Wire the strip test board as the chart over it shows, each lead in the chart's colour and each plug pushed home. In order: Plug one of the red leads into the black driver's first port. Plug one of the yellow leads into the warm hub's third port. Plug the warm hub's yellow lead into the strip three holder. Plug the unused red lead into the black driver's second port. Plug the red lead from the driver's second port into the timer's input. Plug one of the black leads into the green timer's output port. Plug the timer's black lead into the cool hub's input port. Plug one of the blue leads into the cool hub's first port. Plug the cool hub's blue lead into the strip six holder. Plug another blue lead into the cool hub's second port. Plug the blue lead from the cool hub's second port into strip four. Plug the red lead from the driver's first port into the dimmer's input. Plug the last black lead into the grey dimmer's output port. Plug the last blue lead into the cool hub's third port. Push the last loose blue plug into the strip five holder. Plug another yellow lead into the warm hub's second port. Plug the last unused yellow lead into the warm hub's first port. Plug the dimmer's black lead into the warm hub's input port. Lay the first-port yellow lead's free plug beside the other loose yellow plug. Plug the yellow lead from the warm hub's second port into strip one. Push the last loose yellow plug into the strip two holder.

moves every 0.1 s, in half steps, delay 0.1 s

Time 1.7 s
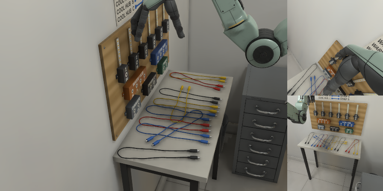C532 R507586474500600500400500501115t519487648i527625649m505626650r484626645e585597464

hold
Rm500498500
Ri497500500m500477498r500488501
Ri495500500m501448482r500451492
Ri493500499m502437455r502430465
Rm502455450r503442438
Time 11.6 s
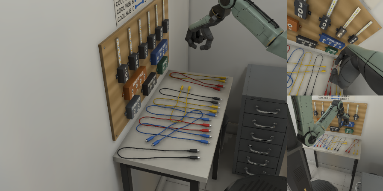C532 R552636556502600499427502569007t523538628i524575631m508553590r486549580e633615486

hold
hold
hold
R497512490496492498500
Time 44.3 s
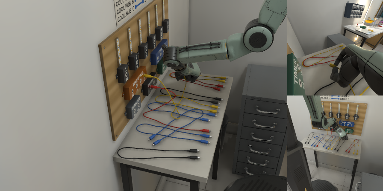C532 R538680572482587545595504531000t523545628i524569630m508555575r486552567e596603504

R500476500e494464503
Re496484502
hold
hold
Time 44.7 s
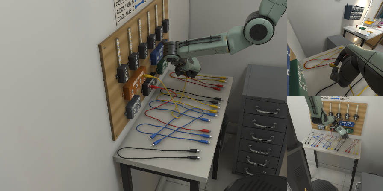C532 R538676572482587545595504531000t523544628i525569630m508555575r486552567e595596504

hold
hold
R497486492496496502500
R494470480494492505500
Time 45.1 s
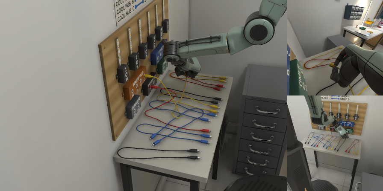C532 R538675572482587545595504531000t523544628i525569630m508555575r486552567e596596504

R489454467492484503500
R481438454490476501500t502510495i502489493
R474424442490470499500t502512494i502487492
R467416435492464497500t503514493i503486491
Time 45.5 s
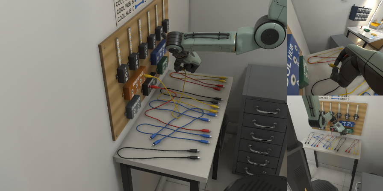C532 R535664563474590536589508544000t523544628i524569630m508555575r486552567e603599500

R461414430495460494500t503516492i504484490
R456412424497460492500t503518490i503482488
R454412422497458492500t503518489i503481487
R450416423497458492500i504482488
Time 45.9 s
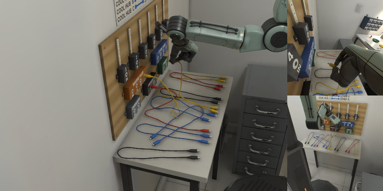C532 R526644546470592524573506568000t523545628i525569630m508555575r486552567e608600496

R448428425499458492500
R445440431501460494500
R446452439504464496500
R449464449504470496500
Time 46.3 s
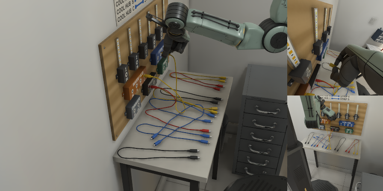C532 R515629530469594515549502587000t523545628i525569630m508555575r486552567e605599493

R456476464501480494500
R466484479497490492500t503517490i504483489
R483494492t502513493i503487492m500500499r500501499
Rt501508496i502490495
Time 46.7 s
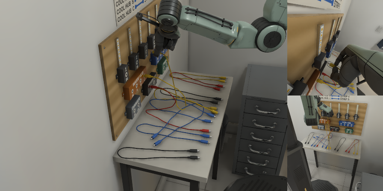C532 R506625523472595511538500593000t523545628i524569630m508555575r486552567e597597491

Ri501491495
hold
Rm500500501r500499501
hold
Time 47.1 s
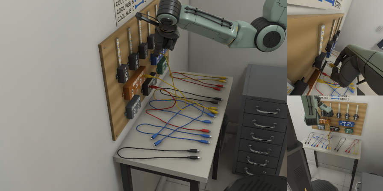C532 R506625523472595511537500593000t523545628i524569630m508555574r486553566e597597491

hold
R494498501500498500500
R488498503500496498500
R488498503
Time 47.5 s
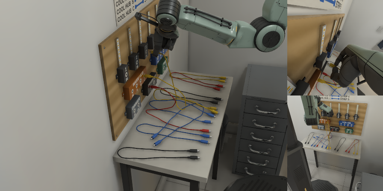C532 R505625523472595511536500593000t523545628i524569630m508555575r486552567e596597491

R492500503500498500500
R492500503
R490500503
R488498505
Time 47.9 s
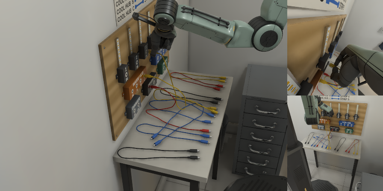C532 R503625524472595510535500594000t523545628i524569630m508555575r486552567e595596491

R486498505
R486498505i502490494
R486498505t502510495i502488493
R484500506t503512494i503486491
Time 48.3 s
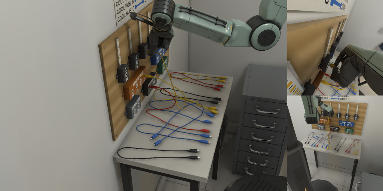C532 R502624524472596510535500594000t522545628i524569630m508555575r486552567e593596491

R482500506t504515493i504485490
R482500506t505516492i504483489
R480500506t505518490i504481487
R482500506
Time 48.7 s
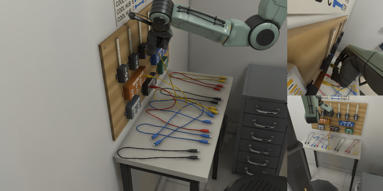C532 R500624525472595511535500594000t521545628i524569630m508555575r486552567e591595491

R484498504
Rt504518490i503482489
hold
hold
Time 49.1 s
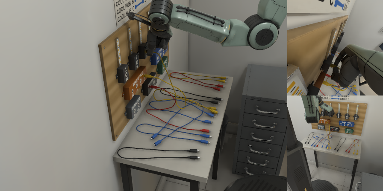C532 R500625525472596511536500593000t521545628i525569630m508555575r486552567e591595492

hold
hold
R490498503t503509495i501490494
R492498501t501500500i500499500
Rt500499500i500501500
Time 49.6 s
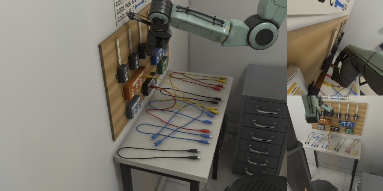C532 R499624525472595511536500593000t520545628i524569631m508555575r486552567e591595492

R494500501
Rt500499500i500501500
R504500498t500498500i500501500
R512496497500498500500t500494500i500505500m500500501r500500501
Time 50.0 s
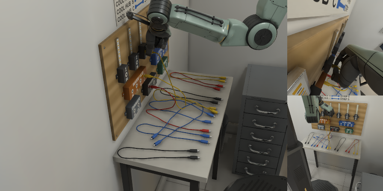C532 R499624525472595510535500594000t520544628i525571631m508555575r486552567e590595492

R522494496498494500500t501494501i499505500m500499506r500498506
R536492498496490500500t502496501m500497509r500497508
R548492501492484499500i499501500m500498509r500497508
R559498506489476495500m500500507r500499506
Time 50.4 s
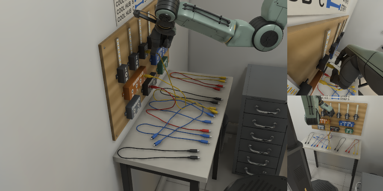C532 R505623525471596507530502595007t521538628i524576631m508552583r486549574e596597492

R566504514487468491500i500499500m500501505r500500504
R567514524485460487500
R565520528484454485500
R561526532484450485500r500500501
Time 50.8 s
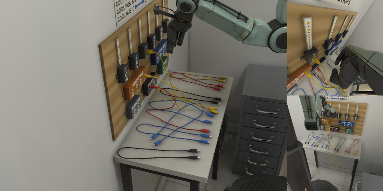C532 R519625527480597489503512599007t522538629i524575631m508553589r486548579e611600494

R558532534482446486500
R552536537483446488500
R546536538485446489500
R542538538485446491500
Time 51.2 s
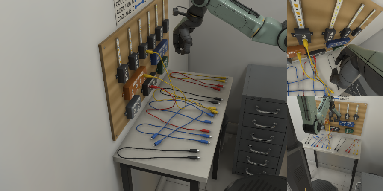C532 R532632534497596471466526590007t522538629i524575631m508553589r486548580e622601494

R542542536485446493500
R540542536485446495500
R540542538486446497500
R538542538486444499500
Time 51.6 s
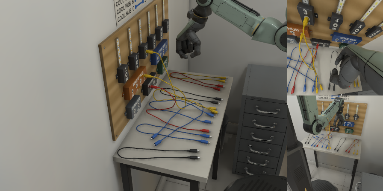C532 R542641542516591462434538565007t522538629i524575631m508553589r486548580e622601496

R538544536486444501500
R536544537486444505500
R538544536485444508500
R538544536485442512500
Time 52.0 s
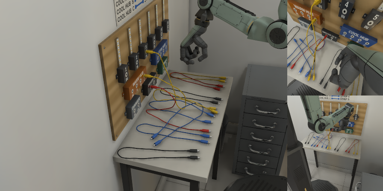C532 R551651550530587462413541526007t522538629i524575631m508553589r486548580e618601502

R538544536485440514500
R538544536485440514500
R538542534483442516500
R535540533484444520500
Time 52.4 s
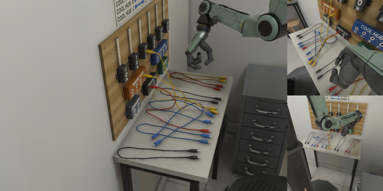C532 R560661558537586466407532479007t522538629i524575631m508553589r486548580e612598514

R535536533486446519500
R533534529488448519500
R531532527488450519500
R528528523490452519500
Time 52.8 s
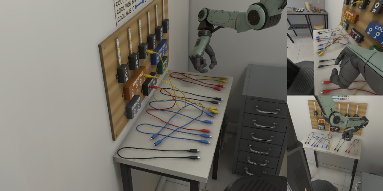C532 R568669565537588471420514441007t522538629i524575631m508553589r486548580e607593529

R526522520492458519500
R519516512493470513500
R511508509497482508500
R504504504500492504500
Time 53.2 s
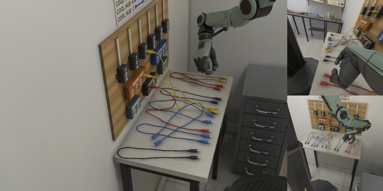C532 R572674569533591475439500421007t522538629i524575631m508553589r486548580e603586540

hold
R500500500
hold
R500502500
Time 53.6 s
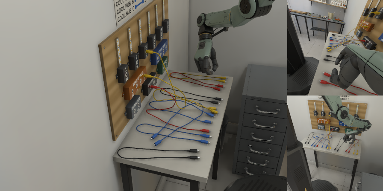C532 R573674569533591476440500420007t522538629i524575631m508553589r486548580e602586541

R500512500e500514500
R500528500e500530500
R500542500e498538504
R500550500e495536509
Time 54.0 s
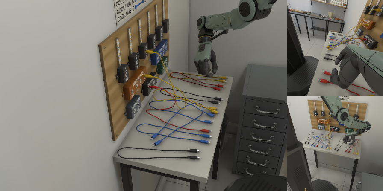C532 R573678569533591476440500420007t522538629i524575631m508553589r486548580e602589542

R500546500e496536504
R500538500e500540500
R500528500e503544492
Re503532492
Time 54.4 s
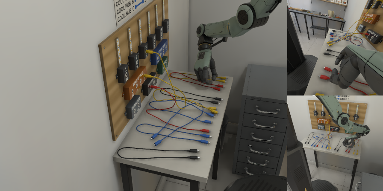C532 R573688569533591476440500420007t522538629i524575631m508553589r486548580e602597543

hold
hold
hold
hold
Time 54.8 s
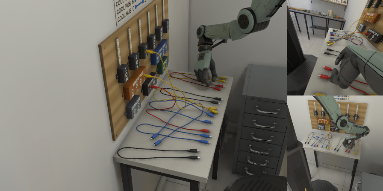C532 R573689569533591476440500420007t522538629i524575631m508553589r486548580e602601541

R505506493502502498500
R511514487502506498500
R514520482504508498500
R512522483504506498500
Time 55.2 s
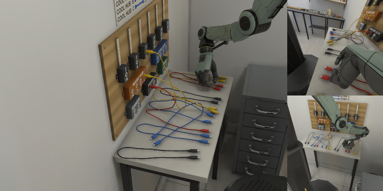C532 R574691567533591476438502422007t522538629i524575631m508553589r486548580e603602539

R509520489502504498500
R503518494
R493512493500508500500
R486506485500514500500
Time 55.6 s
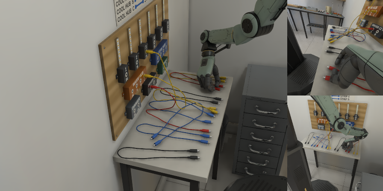C532 R576695565534591476435503424007t522538628i524575631m508553589r486548580e605604537

R484508479500514502500
R484508481500514502500
R491510489500510500500
R497512494t500499500i500498500
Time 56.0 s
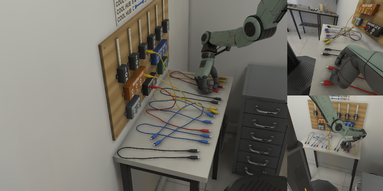C532 R572696562531591473428504431007t522538628i524575631m508553589r486548580e607606533

Rt500501500i500497499
Rt500503499i501496498m500500498r500500497
Rt500505499i501496499m500500496
R502504500r500500497
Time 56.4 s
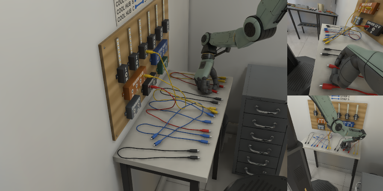C532 R572697561531591473427504431003t523540628i524571629m508553588r486548578e607606533

Rt500504499i500497500m500500497r500501498
Ri500496499r500501498
Rt500505498i500496499r500501498
Rt500506498i501495499m500500499
Rt500506498i501494498r500500499
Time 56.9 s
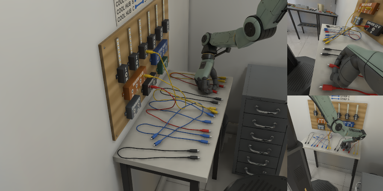C532 R572697561530591472427503432000t523543627i525569629m508553584r486550574e607606533

R500500502t501507498m500500499r500500499
R500496500t501508497i501493497m500500499
R500488500i501492497m500500499r500500499
R500476500t501509496i502491496m500500498r500500498
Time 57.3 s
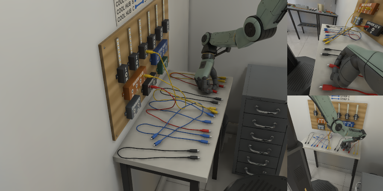C532 R572696561530591472427504432000t523544628i525569629m508553583r486550573e607606533

R502470500m500500496r500501497
R502474500r500501497
R500480500t501511495i501489495m500500497r500501497
R500490500t501510495i501491495m500501497
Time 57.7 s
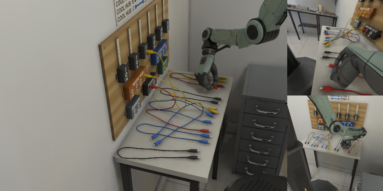C532 R572690561530591473427504432000t523543628i525568630m508553579r486551570e608608530

Rt501508496i501492496r500501498
R500500500
hold
R500498500
R498492498498504500500
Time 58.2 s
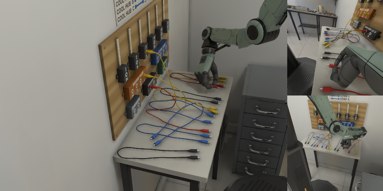C532 R572690561530591472427504432000t522543628i525568630m509554576r486552568e608608529

R494486497496512500500
R489476493496524498500
R483468490495534494500
R477464486495544492500t502510495i502491495
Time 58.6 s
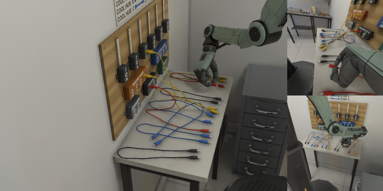C532 R570685560527590467419503442000t522543628i525568630m509554576r486552568e610609527

R470464485495552488500t502512494i502489494
R466466481496558484500t502514493i503487493
R460472480498562482500t502516492i503486492
R460478480498562480500t503518491i503484490
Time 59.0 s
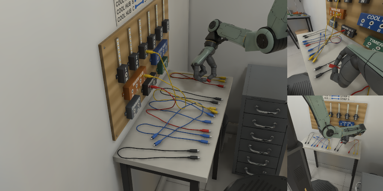C532 R563677556520587455403511479000t523544628i527568630m509554576r486552568e615612518

R460482480498562478500t503519489i501482488
R460486480498562478500
R460488478500560480500i504482488
R460490480500558480500
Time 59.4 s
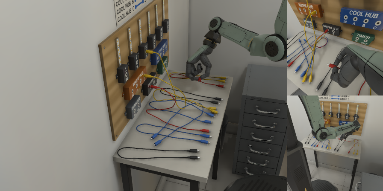C532 R553673551511583446407528524000t522544628i524568630m509554576r486552568e619615506

R462494480500556482500
R462494480501556486500
R464494481501556488500
R464496481499554488500
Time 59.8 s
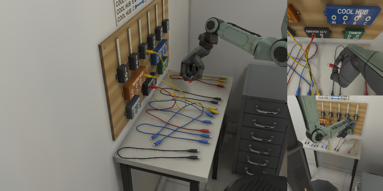C532 R544672547498583444430539560000t523544628i525568630m509554576r486552568e623616497

R464498481499552490500
R464498481501550492500
R464496481501552494500
R464496481501552494500
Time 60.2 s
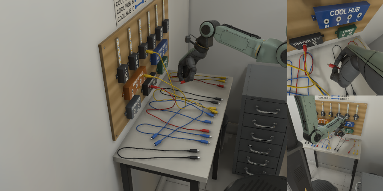C532 R535671543483584448462543582000t523544628i525568630m509554576r486552568e625616493

R464500479502550496500
R462500482502550498500
R460500484502552498500
R456498484502552500500
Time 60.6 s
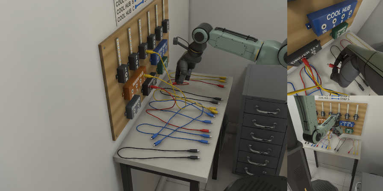C532 R526671540467585459498542591000t523544628i525568630m509554576r486552568e626616493

R453498489500548500500
R453498493500542500500
R460498498498532498500
R470500501498520498500
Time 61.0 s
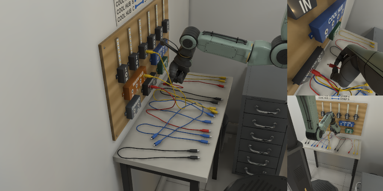C532 R516670538456586474529542586000t523544628i525568630m509554576r486552568e618616495

R482500504498510498500t503517491i504483489m500500499
R494498501498504500500t503515493i503485490r500500499
R500498500t502510495i503488493m500501498r500501498
R500500500500500500500t502507497i502491495r500501499
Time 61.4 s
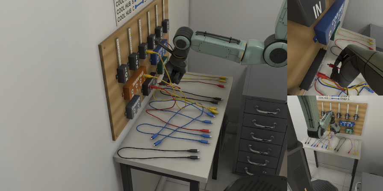C532 R513670538454586476536543583000t523544628i524568630m509554575r486552567e613615497

Rt501507497
R500500500m500499501
hold
hold
R494498503500504502500
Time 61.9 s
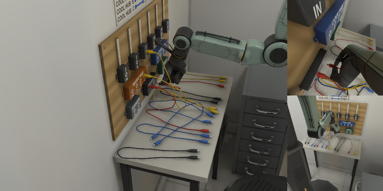C532 R513670538454586476536543583000t523544628i525568630m509554575r486553566e613615497

R490496505502506502500
R490496503502504502500
R492498503
R492498505500502500500
